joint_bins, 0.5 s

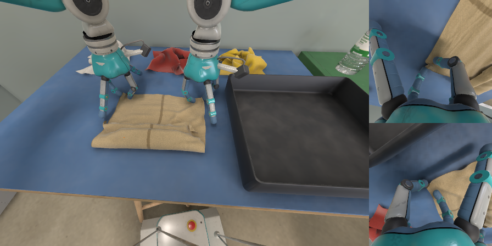R joints 67 29 -83 85 73 -74 -26, 441 -97 13, -1 0 -100, -13 99 0, 19, tips 0 -16 123, 96 0 109, 0 16 123, -96 0 108. L joints 71 28 -86 74 -100 69 -55, 489 113 12, 0 0 -100, -45 -89 0, 18, tips 0 16 123, 96 0 109, 0 -16 123, -92 0 112. Torso joints 492. Base. Head -9 52. Camera 151 -11 279, 61 -9 -78, -15 -99 0

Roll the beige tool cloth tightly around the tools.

128 128 128 128 128 129 127 13 128 134 128 128 128 128 128 125 128 128 128 128 128 128 128 128 128 128 128 19 128 128 128 128 128 128 128 134 128 128 128 128 128 128 128 128 128 128
